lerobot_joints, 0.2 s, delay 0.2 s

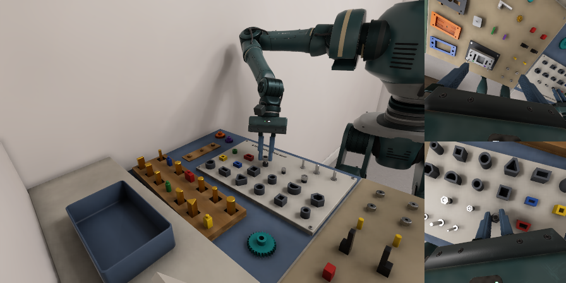R joints 32 95 -58 131 -121 45 -147, 366 -348 45, 43 12 -89, 29 -96 1, 18. L joints 107 21 -90 74 -76 100 -126, 523 98 271, 0 0 -100, 0 -100 0, 110. Torso joints 411. Base. Camera 959 -111 420, -72 -53 -44, -56 83 -8
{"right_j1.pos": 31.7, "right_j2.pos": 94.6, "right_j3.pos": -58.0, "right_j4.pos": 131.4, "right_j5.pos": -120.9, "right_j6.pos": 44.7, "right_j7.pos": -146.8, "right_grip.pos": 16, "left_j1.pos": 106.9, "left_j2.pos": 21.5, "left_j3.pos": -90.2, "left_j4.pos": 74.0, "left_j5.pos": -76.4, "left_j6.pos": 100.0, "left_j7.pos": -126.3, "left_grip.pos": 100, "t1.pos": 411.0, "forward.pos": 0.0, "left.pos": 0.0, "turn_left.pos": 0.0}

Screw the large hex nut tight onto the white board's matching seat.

{"right_j1.pos": 31.2, "right_j2.pos": 93.8, "right_j3.pos": -58.5, "right_j4.pos": 130.7, "right_j5.pos": -122.0, "right_j6.pos": 44.3, "right_j7.pos": -146.4, "right_grip.pos": 8, "left_j1.pos": 106.9, "left_j2.pos": 21.4, "left_j3.pos": -90.2, "left_j4.pos": 73.9, "left_j5.pos": -76.5, "left_j6.pos": 100.0, "left_j7.pos": -126.4, "left_grip.pos": 100, "t1.pos": 411.0, "forward.pos": -0.2, "left.pos": 0.0, "turn_left.pos": 0.0}
